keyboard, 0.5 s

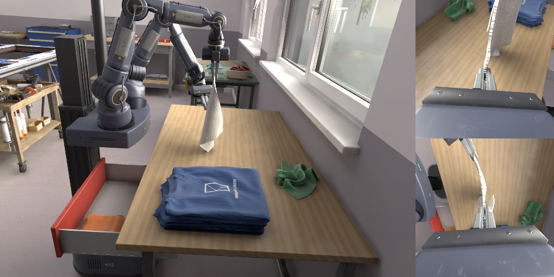R 47 262 1244, 4 100 9, 100 -4 -1, 3. L 25 459 1407, 32 67 -67, -92 4 -40, 3. Base. Camera 1421, 3 41 91, 100 -7 0

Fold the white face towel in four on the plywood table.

R> a12 f9 s11 i8 x2 L> a1 r43 w37 i12 e7 j2 x3
